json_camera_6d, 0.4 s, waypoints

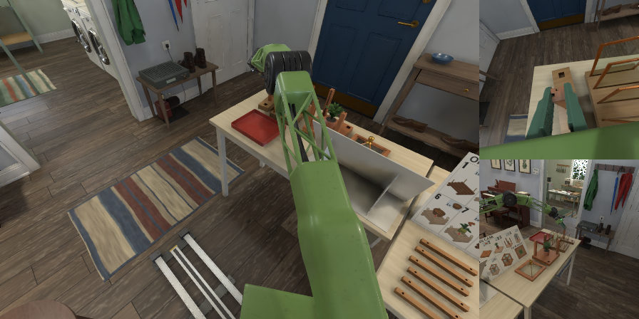R 198 -474 1289, 43 3 90, 81 42 -40, 19. Base. Camera 1556, 0 -69 -73
{"arm": {"position": [0.198, -0.474, 1.289], "rotation": [0.391, -0.906, -0.160, 0.812, 0.422, -0.402], "gripper": 0.019}, "base": [0.000, 0.000, 0.000]}

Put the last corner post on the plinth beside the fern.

{"arm": {"position": [0.198, -0.530, 1.231], "rotation": [0.397, -0.892, -0.219, 0.812, 0.452, -0.369], "gripper": 0.000}, "base": [0.000, 0.000, 0.000]}
